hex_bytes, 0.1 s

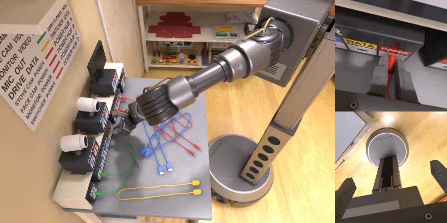R 343 412 1037, 0 100 0, 60 0 80, 110. L -263 889 604, -68 74 4, 7 0 100, 11. Base. Camera 924, -1 78 63, 100 1 0

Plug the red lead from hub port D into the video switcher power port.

800800800800800800000800800800800800800C38800800800
